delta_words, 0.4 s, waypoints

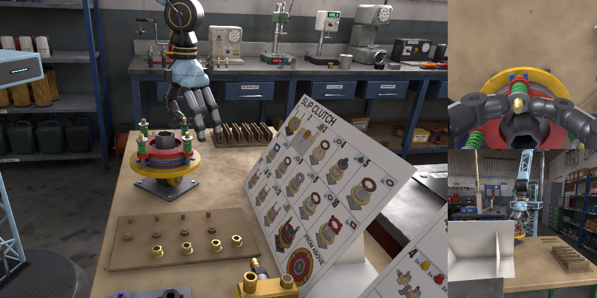R -94 301 832, 0 100 0, 73 0 -69, 18, tips 0 -25 158, 30 95 177, 0 16 160, -30 95 176. Base. Camera 1308, 2 41 91, 100 -4 0

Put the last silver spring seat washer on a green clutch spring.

R up 3 open 2t500499500i500500500m500501500r500500500 B500500500
